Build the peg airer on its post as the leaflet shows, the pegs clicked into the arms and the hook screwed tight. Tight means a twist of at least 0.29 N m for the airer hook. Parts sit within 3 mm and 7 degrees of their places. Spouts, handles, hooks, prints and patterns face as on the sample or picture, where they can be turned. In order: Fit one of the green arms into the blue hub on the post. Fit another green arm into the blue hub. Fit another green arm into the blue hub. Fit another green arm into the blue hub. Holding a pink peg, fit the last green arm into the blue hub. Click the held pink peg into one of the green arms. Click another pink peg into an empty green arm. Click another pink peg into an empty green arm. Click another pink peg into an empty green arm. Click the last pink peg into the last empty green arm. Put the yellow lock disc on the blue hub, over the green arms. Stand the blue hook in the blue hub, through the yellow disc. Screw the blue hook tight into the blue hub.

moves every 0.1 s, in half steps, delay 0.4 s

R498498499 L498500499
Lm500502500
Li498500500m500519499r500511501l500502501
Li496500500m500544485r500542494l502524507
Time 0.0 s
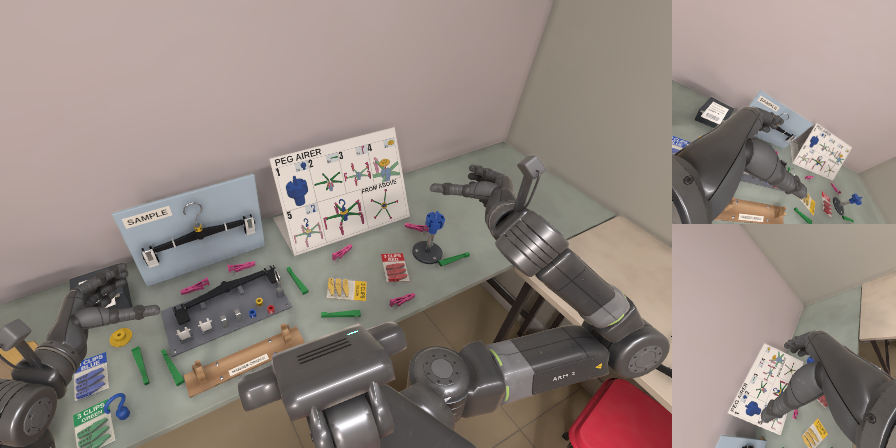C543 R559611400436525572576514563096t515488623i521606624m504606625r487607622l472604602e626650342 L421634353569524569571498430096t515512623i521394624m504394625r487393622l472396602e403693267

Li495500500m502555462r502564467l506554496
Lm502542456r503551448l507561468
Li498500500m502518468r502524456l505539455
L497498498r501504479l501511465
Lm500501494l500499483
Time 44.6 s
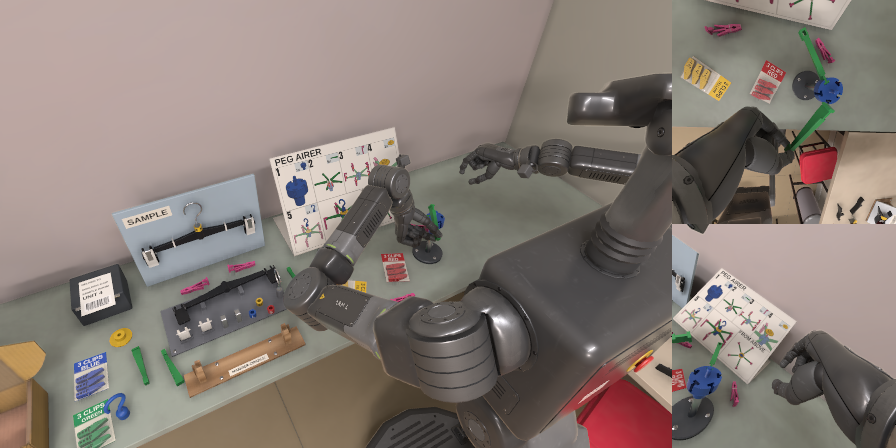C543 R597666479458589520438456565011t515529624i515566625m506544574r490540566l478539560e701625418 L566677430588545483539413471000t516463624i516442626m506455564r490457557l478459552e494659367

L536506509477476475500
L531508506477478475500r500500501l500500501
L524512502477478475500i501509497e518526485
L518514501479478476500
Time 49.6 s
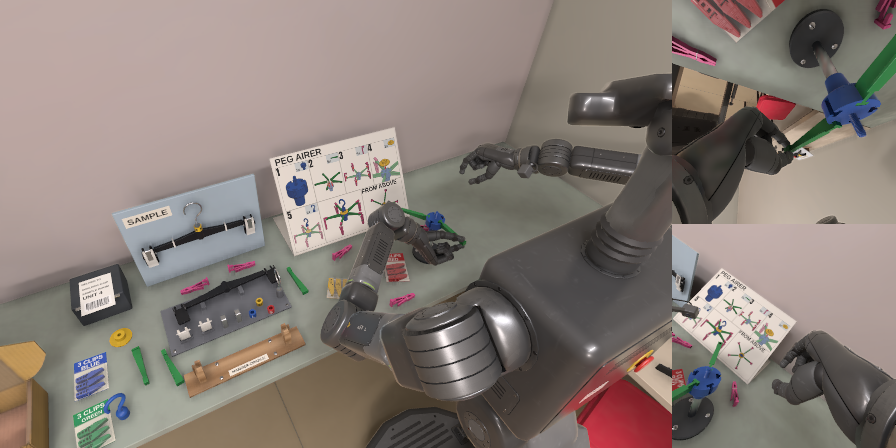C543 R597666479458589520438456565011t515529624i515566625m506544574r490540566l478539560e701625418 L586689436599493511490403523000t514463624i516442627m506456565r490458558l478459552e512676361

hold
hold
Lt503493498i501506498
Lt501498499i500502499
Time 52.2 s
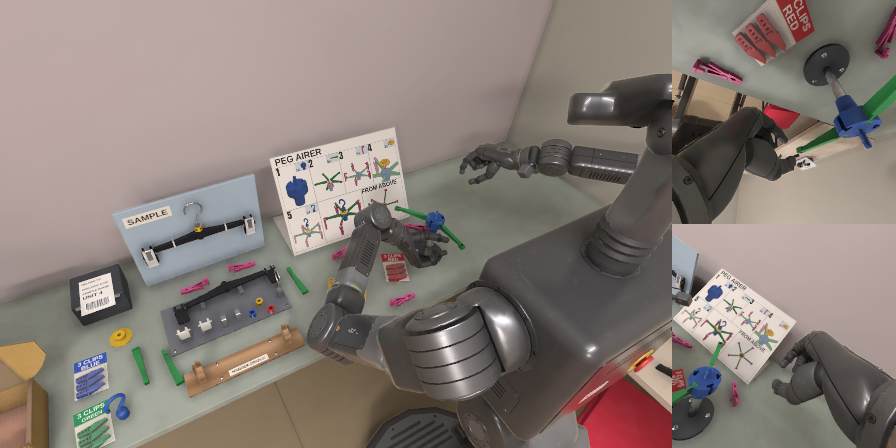C543 R596665479458589520438456565011t515529624i515566625m506544574r490540566l478539560e701625418 L574690433599503512500403523012t514472624i515433625m507456574r490460566l478461559e505675358

L387494455494500527500
R499498497 L390496455495500525500
L392498456496498523500
L390498455495498520500
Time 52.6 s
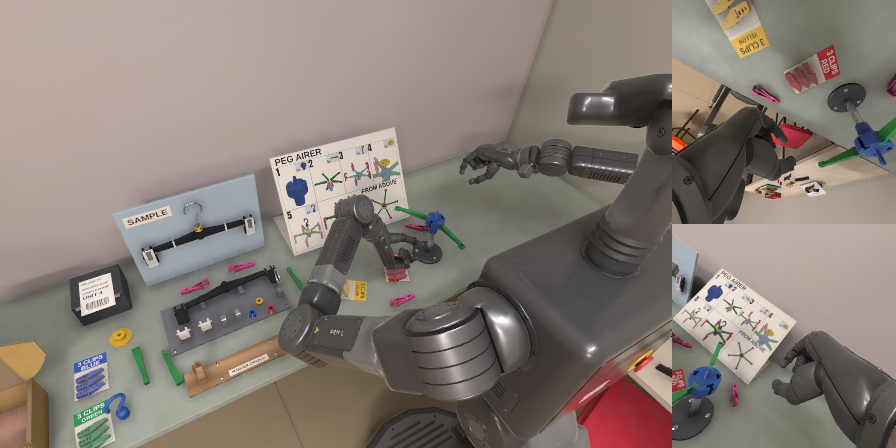C543 R597666479458589520438456565011t515529624i515566625m506544574r490540566l478539560e701625418 L554688426596524514520406528012t514472624i515434625m507457574r490460566l479461560e492669353

L388500454495498520500
L388502454495498520500e453462450
L390504455495498520500
L391504453495498520500e456452449
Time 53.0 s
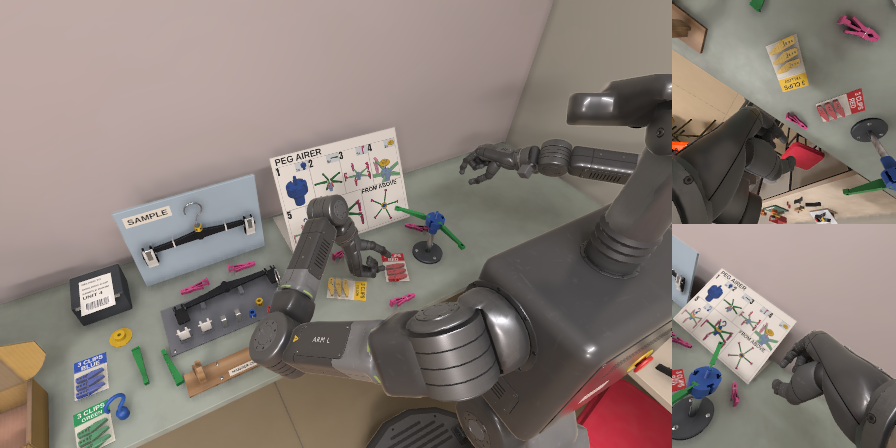C543 R597666479458589520438456565011t515529624i515566625m506544574r490540566l478539560e701625418 L532689418590540514534412531012t514472624i515434625m507457574r490460566l479461560e481663345

L391504453495498520500e457448450
L389504452497498521500e465452449
L391506453495498520500e474464453
L391508453495498520500e479468456
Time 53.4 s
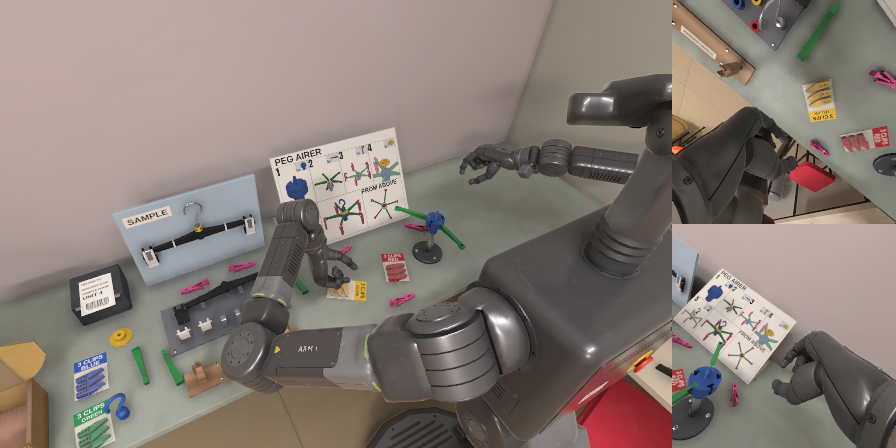C543 R596666479458589520438456565011t515529624i515566625m506544574r490540566l478539560e701625418 L510690409584553514545418535012t515472624i515434625m507457574r490460566l479461560e472656335

L393510454496498519500
L393508454496500519500
L391510453495498520500
L393510454497498521500
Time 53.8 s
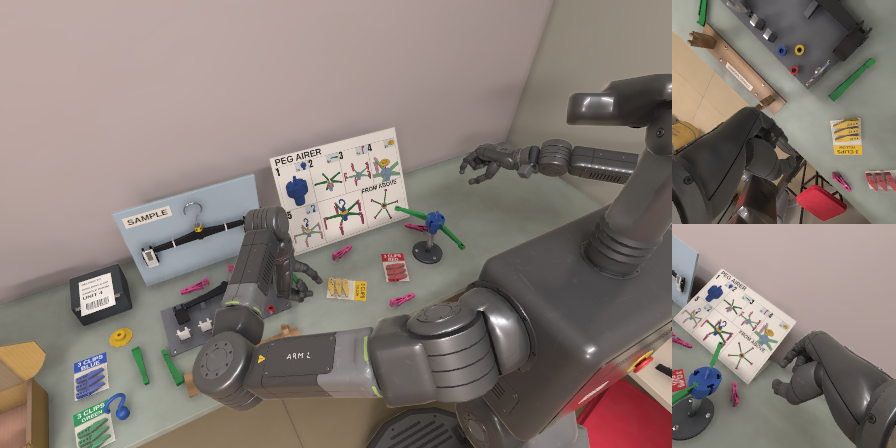C543 R596665479458589520438456565011t515529624i515566625m506544574r490540566l478539560e701625418 L491691400577563514554425538012t515472624i515434625m507457574r490460566l479461560e465647325

L394512452497498521500
L394512452497498521500
L394514452494498522500
L395514453494498522500
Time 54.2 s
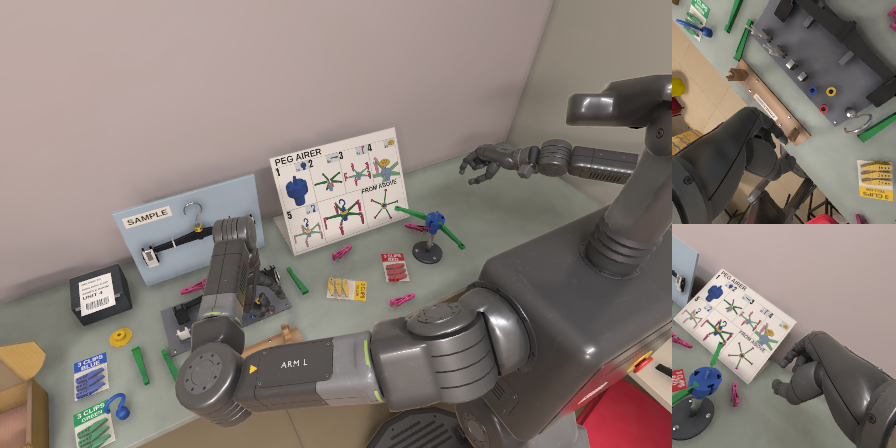C543 R596665479458589520438456565011t515529624i515566625m506544574r490540566l478539560e701625418 L467694390567573512564435541012t515472624i515434625m507457574r490460566l479461560e462642317

L394514455496498523500
L394516455496498523500
L395520453497498526500
L397522454496496528500
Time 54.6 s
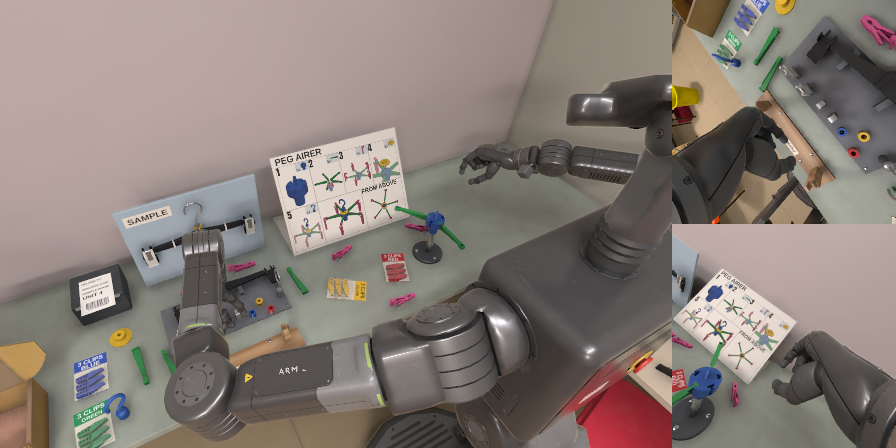C543 R596665478458589520438456565011t515529624i515566625m506544574r490540566l478539560e701625418 L446697380556582510572446544012t515472624i515434625m507457574r490460566l479461560e461639311

L400524453495496529500
L402526457494496531500
L406530459493496533500
L419536464492496537500
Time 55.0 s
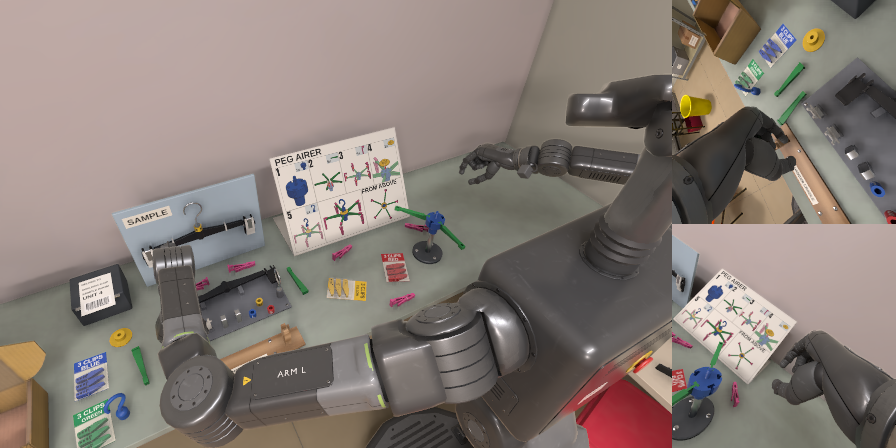C543 R596665479458589520438456565011t515529624i515566625m506544574r490540566l478539560e701625418 L424701371542590508579459546012t515472624i515434625m507457574r490460566l479461560e461637309

L434538471493496540500
L458536480493498535500
L480528491496498528500
L496518500497498517500
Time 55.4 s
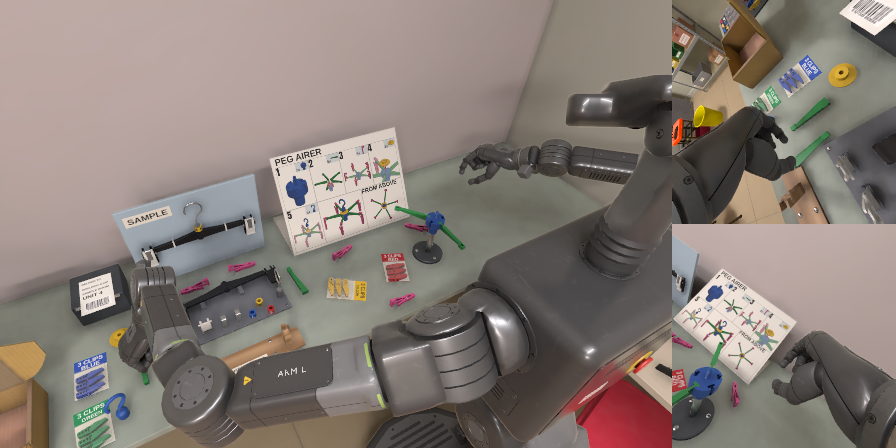C543 R596665478458589520438456565011t515529624i515566625m506544574r490540566l478539560e701625418 L405707362523597505584478550012t515472624i515434625m507457574r490460566l479461560e461638309

hold
L502500501501500503500
hold
hold
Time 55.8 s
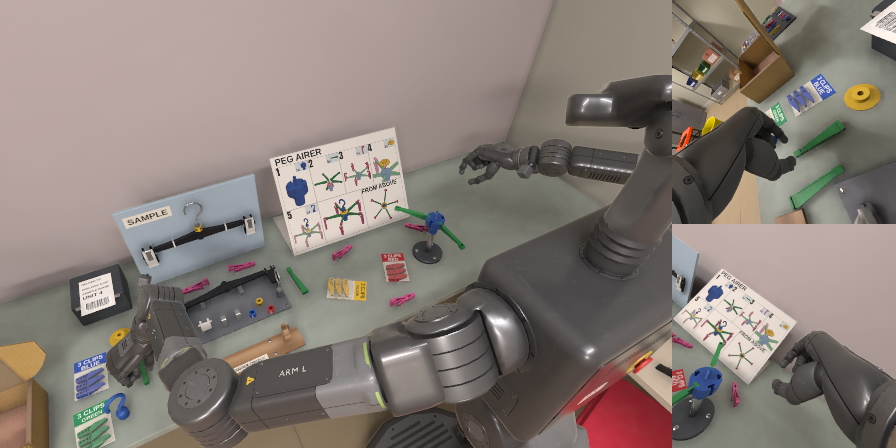C543 R596665478458589520438456565011t515529624i515566625m506544574r490540566l478539560e701625418 L396714358502600500586498552012t515472624i515434625m507457574r490460566l479461560e462641310

hold
hold
hold
L502498501
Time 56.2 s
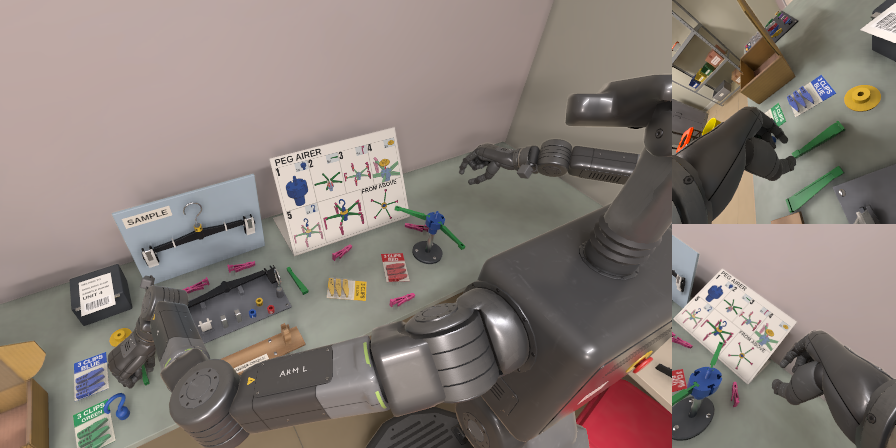C543 R596665478458589520438456565011t515529624i515566625m506544574r490540566l478539560e701625418 L396714358500600500586500552012t515472624i515434625m507457574r490460566l479461560e462642310

L503498502
hold
L502498501
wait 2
L500506500
L501514498
L502522497
L502522497
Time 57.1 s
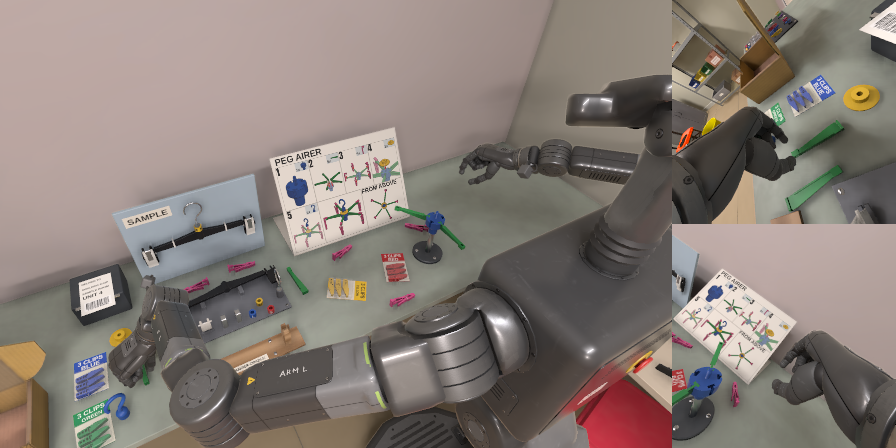C543 R596665478458589520438456565011t515529624i515566625m506544574r490540566l478539560e701625418 L396714358500600500586500552012t515472624i515434625m507457574r490460566l479461560e462642310

L501522498
L503520499
L503520499
L501518498
